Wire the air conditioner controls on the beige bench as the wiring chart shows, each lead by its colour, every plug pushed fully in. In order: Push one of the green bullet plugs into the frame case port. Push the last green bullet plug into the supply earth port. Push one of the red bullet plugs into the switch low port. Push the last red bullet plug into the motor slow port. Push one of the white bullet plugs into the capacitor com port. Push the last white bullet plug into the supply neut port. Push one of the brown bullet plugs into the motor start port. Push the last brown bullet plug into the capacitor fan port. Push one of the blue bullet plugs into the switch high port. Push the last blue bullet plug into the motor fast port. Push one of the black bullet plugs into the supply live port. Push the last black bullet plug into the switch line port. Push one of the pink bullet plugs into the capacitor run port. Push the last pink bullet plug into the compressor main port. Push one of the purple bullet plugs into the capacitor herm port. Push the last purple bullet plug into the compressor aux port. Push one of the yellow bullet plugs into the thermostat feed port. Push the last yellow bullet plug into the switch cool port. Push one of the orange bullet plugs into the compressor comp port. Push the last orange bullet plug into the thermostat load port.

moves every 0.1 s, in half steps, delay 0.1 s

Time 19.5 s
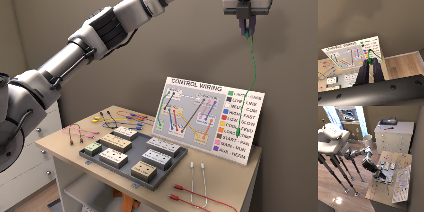C523 R565512417535577553584498446011e465509397

hold
hold
hold
hold
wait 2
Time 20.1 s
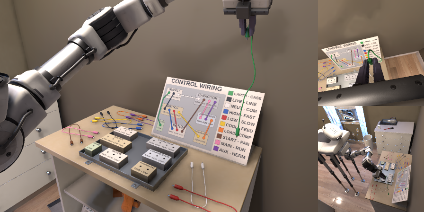C523 R565512417535577553584498446011e465509397

hold
R487500506
R472500516
R456500525
R448500531
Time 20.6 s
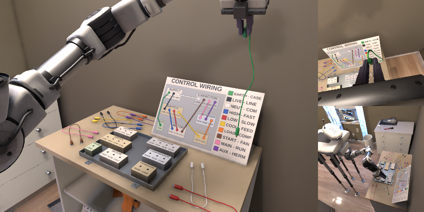C523 R563512418535577554584498447011e463510399

R443500534e443502527
R437500536e441500527
R427498541e431506530
R414500550e420512532
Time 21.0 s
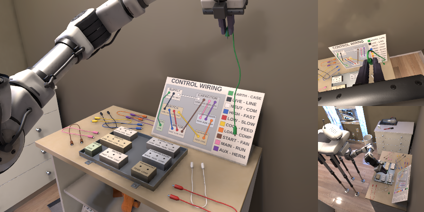C523 R551512425536576554584498446011e451511405

R398502559e409516533
R386500563e398520529
R381500566e395524524
R381500568e398524517
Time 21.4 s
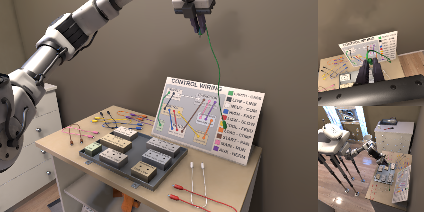C523 R530512437536576554584498446011e432514412

R381500568e401528512
R381500568e406528505
R381500568e410528500
R381502568e415528495
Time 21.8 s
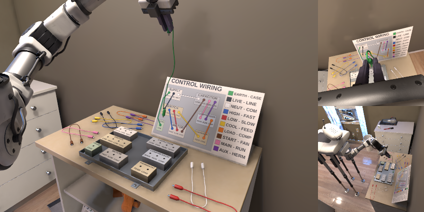C523 R505512451536576554584498446011e411520414

R381500568e421528491
R383500569e429526487
R383500569e434522484
R381500568e440522484
